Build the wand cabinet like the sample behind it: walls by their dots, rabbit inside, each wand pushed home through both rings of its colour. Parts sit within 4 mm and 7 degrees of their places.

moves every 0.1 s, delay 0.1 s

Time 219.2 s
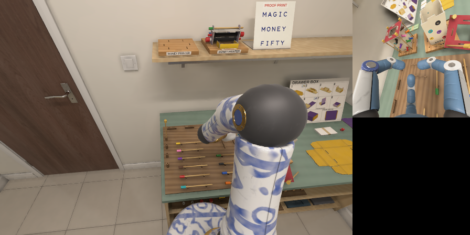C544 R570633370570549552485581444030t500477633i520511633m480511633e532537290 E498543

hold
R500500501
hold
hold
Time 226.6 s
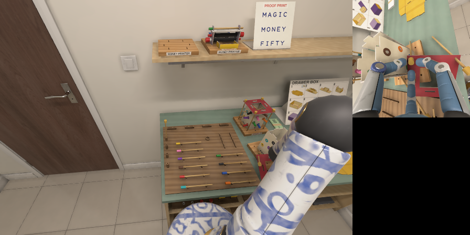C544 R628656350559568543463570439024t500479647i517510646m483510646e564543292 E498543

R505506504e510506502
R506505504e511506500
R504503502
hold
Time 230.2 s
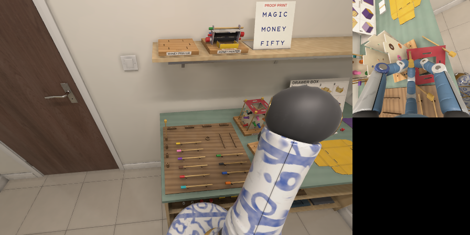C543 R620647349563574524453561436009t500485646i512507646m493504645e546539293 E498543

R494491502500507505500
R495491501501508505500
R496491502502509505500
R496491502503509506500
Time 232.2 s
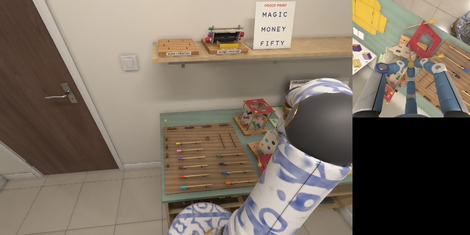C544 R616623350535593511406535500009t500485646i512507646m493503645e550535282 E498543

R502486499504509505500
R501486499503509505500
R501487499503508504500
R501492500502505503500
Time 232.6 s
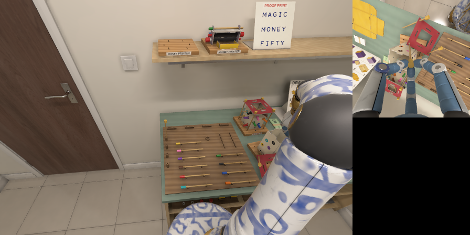C543 R617617350529595512405527514009t500485646i512507646m493503645e550535281 E498543

hold
hold
R500500500
R500499500
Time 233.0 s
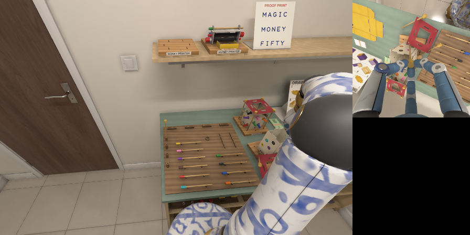C544 R617616350528595513405526517009t500485646i512507646m493503645e551535281 E498543

R497493499
R492487499i490489493m507495496
R480488501499500501500
R468493504498500502500
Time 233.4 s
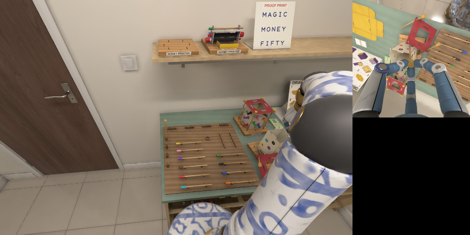C543 R613612350527595512405525517009t500485646i512506646m493503646e548534279 E498543

R458498507498500503500
R453501508499500503500
R453504510499500503500t500512494i489489492m508494495
R452505511499500504500m507495496
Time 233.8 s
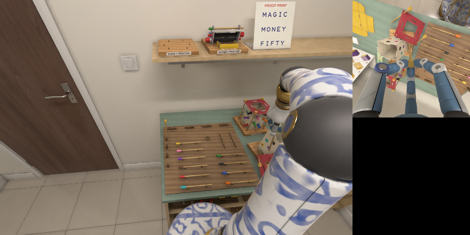C543 R593612353524597511404522516009t500485646i512506646m493503646e543533276 E498543

R453505512498500504500i490489493
R453505512498499504500
R453505513499499504500
R454505512499500504500
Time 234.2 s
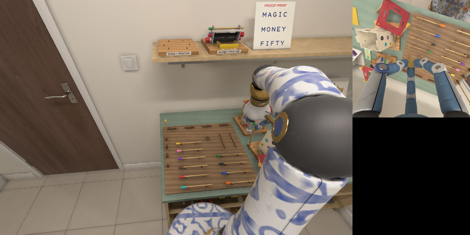C544 R573615358519598508403517515009t500485646i513506646m493503646e540533277 E498543

R454505513498500504500
R454505513498499504500
R454505513499499504500
R454505512499500504500
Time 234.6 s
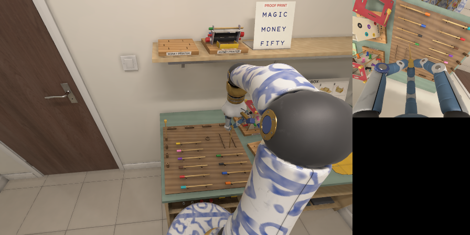C544 R552617364513599506402513514009t500485646i513506646m493503646e538534282 E498543

R453505513499500504500
R454505513499500504500i489489492m507494495
R454505512498500504500m506495496
R454506512498499504500
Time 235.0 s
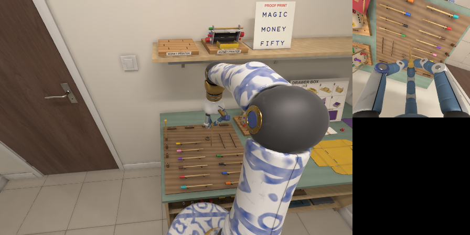C543 R532619369508600503401508514009t500485646i512506646m493503646e535536289 E498543

R454506513499499504500i490489493
R454505513499500504500
R453505513499500504500
R453506513499500504500t500513493i488488491m508494494
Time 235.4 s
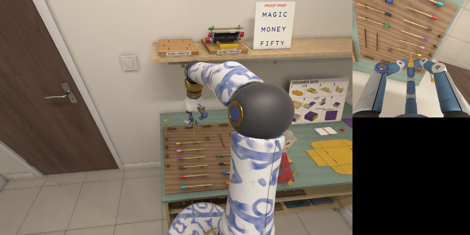C544 R511622374503600501401503513009t500485646i513506646m493503646e531540298 E498543

R453505512500500504500t500512494i490489492m506495496
R453505512500499504500t500513493i488488491m508494495
R455506512499499504500t500514493i486487490m510493494
R458508512499500504500t500516492i485486489m512491492
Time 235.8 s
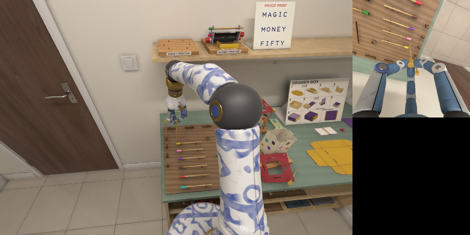C543 R491624379498600499401498512008t500485646i513506645m493503646e524547307 E498543

R470511508
R484512504500500502500
R495507502t500513494i487488491m508494495
R500502501t500511495i489490493m505496497
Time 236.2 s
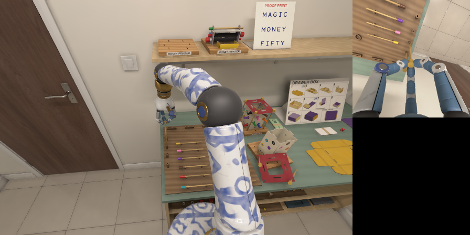C544 R482628382495600498401496513008t500485646i513506645m494503645e521551311 E498543

Rt500512494
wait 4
R501499500
hold
hold
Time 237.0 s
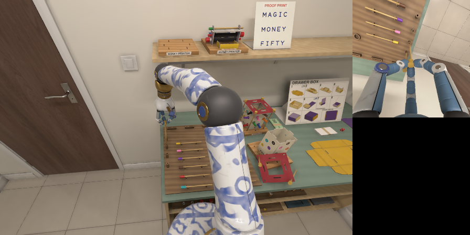C544 R483628382495600499401495513009t500485646i513506645m493503646e521551311 E498543

hold
R501502501
R502504502
R502505502
R501505501
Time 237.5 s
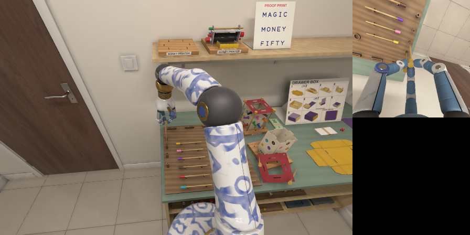C544 R483630383495600499401495513009t500485646i513506645m493503646e521551312 E498543

hold
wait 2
R500500500
R500501500
R500502500
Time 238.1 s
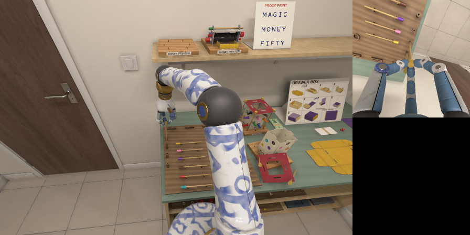C544 R483631383495600499401495513009t500485646i513506645m493503646e521551312 E498543

R500502500
R500502500
R500503500
R500503500
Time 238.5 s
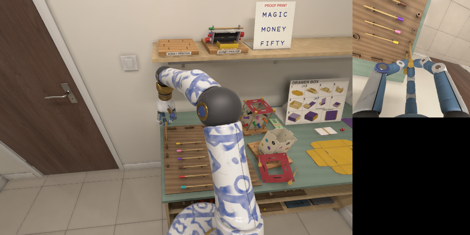C544 R483632383495600499401495513009t500485646i513506645m493503646e521552312 E498543

R500504500
R500504500t500513493i490489493m504496497
R500505500
R500505500
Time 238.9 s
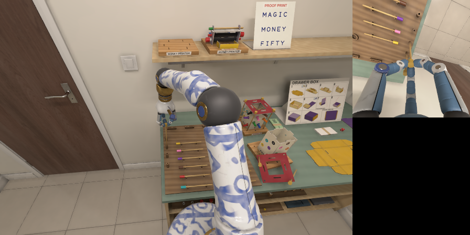C544 R483634383495600499401495513009t500485646i513506646m493503646e521552313 E498543

R500505500
R500506500
R501506500
R501506500
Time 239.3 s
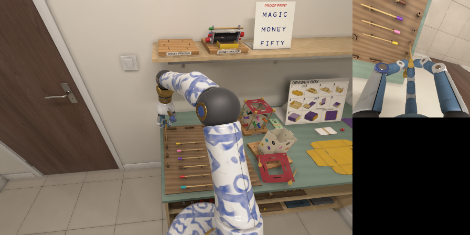C544 R483636383495600499401495513009t500485646i513506645m493503646e521552313 E498543

R500505500
R500505500
R500506500
R500505500
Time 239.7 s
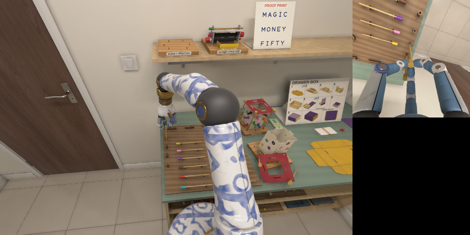C544 R483639383495600499401495513009t500485646i513506645m493503646e521553314 E498543

hold
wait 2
Rt500507497i495494497m502498499
Rt500501500i499500500m501500500
Rt500499500i501500500m499500500
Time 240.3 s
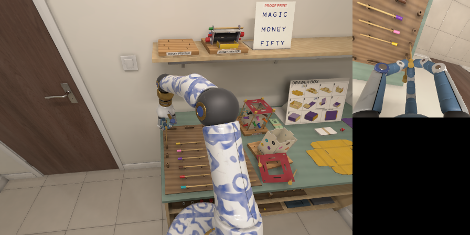C544 R483640383495600499401495513009t500485646i513507646m493503646e521553314 E498543

Rt500498500i501500500m498501500
Rt500498499i502500499
Rt500498499i502501499m497502499
Rt500492500i508505500m489507500
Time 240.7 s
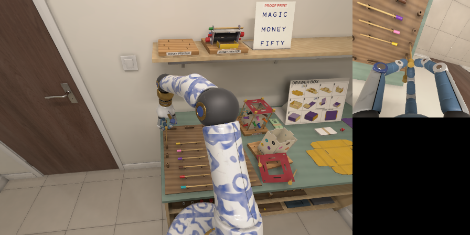C544 R483640383495600499401495513015t500482646i515508645m491505646e521553314 E498543

Ri508505501m488508501
Rt500495501i505504501
hold
R500494500
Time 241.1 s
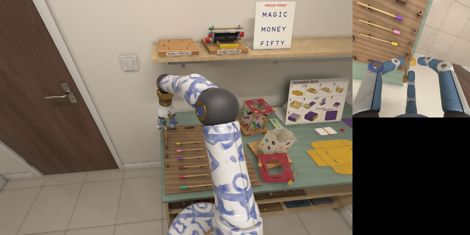C544 R483640383495600499401495513034t500475647i522512646m479512647e521553314 E498543

R500484500
R500478500
R501478500
R501483500
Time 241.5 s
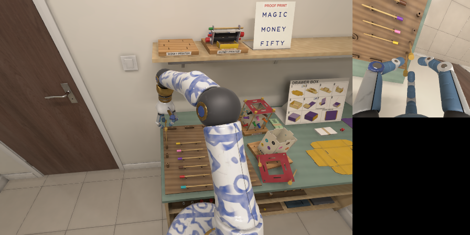C544 R483632383495600499401495513034t500475647i522513646m479512647e521552312 E498543

hold
R500498500
hold
R500500500
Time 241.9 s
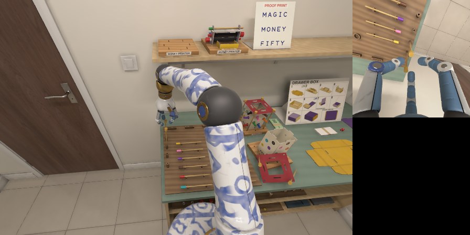C544 R483630383495600499401495513034t500475647i522513646m479512647e521551312 E498543

B497498500
B490494500
B479488500
B469481500
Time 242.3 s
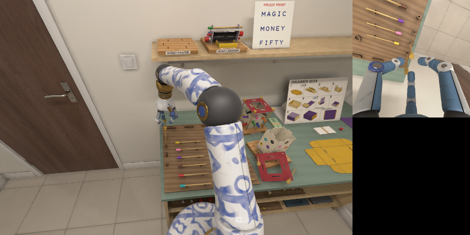C544 R483630383495600499401495513034t500475647i522513646m479512647e521551311 E498543

B461476500
B456473500
B454473499
B454473500
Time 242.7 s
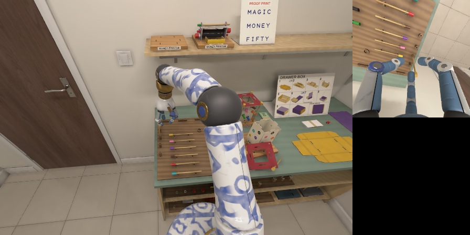C544 R483630383495600499401495513034t500475647i522513646m479512647e521551312 E498543

B458475500
B464478500
B473484500
B484490500
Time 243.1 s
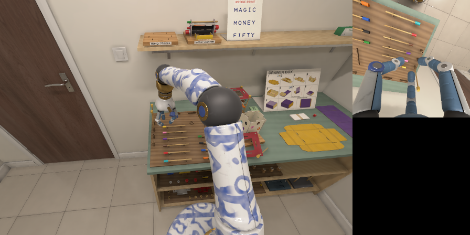C543 R483629383495600499401495513034t500475647i522513646m479512647e521551312 E498543

hold
hold
hold
hold
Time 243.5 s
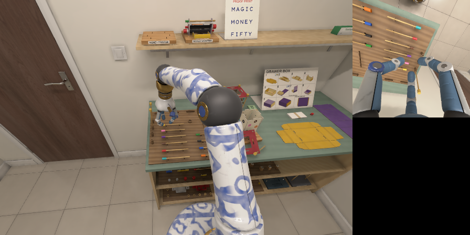C544 R483630383495600499401495513034t500475647i522513646m479512647e521551312 E498543

hold
hold
R512504496501497498500t500502500m501499500
R526508491503494496500t500503499i498499499m503498499
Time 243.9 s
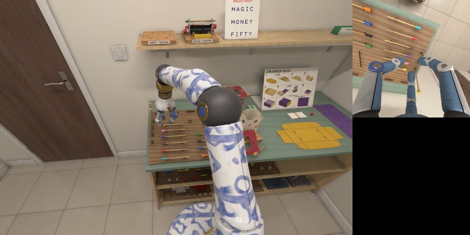C544 R485630382496600499401496511034t500475647i522513646m479512647e522550311 E498543

R538511487505491493500t500507497i493496497m509495496
R544513485506487490500t500501500i499499500m502499500
R546514483505485488500m498501501
R546514483505484486500
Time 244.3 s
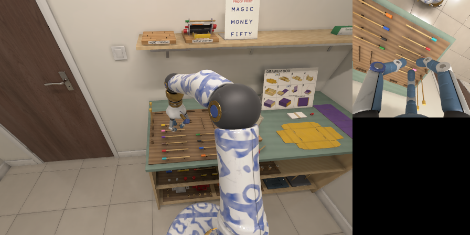C544 R503636377509599508401509494027t500478646i519511646m483510646e527543302 E498543

R546514484505483485500
R544514485505483484500t500499500
R544514485504483483500
R543514484503483482500
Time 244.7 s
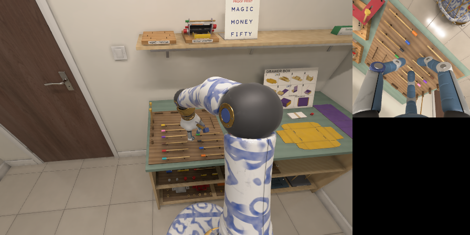C544 R524642370527594520410532471030t500477646i520511646m480511647e529539294 E498543

R542514485502483481500
R542514485501483480500
R542514486501484479500
R543515485500484478500
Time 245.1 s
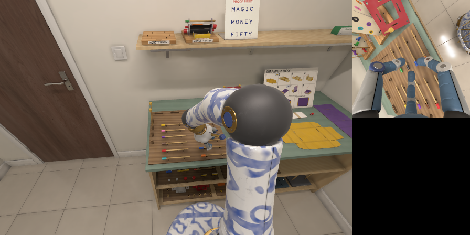C544 R543648364547583531433556452030t500477646i520511646m480511647e528537291 E498543

R543515485499485478500
R544515486498486478500
R544515486498487478500
R544515487498488478500
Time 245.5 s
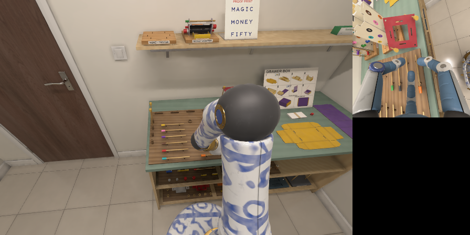C544 R562655357563567540465570438030t500477646i520511646m480511647e526540296 E498543

R546516488497489478500
R546516491496491479500
R545516495496492480500
R542516499497493482500
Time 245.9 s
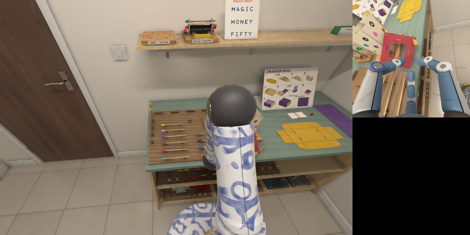C544 R582661353574549546496572431030t500477646i520511646m480511647e526551312 E498543

R533514504498495487500
R522510508500497493500
R511505506501499497500
R504501503
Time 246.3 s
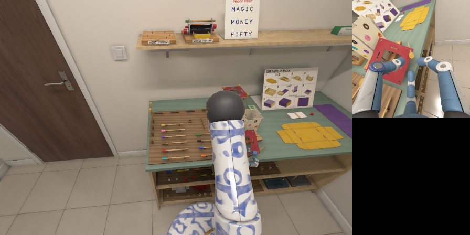C544 R593666355577540549508570429030t500477646i520511646m480511647e529561322 E498543

R500499501500500499500
hold
hold
R505502502500498500500t500502500i499499500m501500500
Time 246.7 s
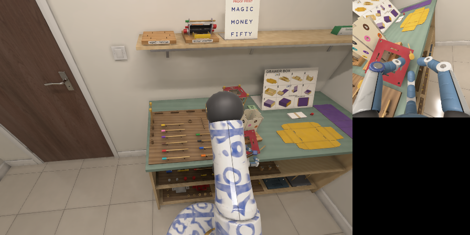C544 R593665355578539549509570429030t500477646i520511646m480511647e528561323 E498543

R510504504501496500500t500503499i496498499m505497498
R512505505501495499500t500501500i499500500m501500500
R512506504500494499500t500504499i496498499m505497498
R511505504500494500500t500500501i501501501m498501501
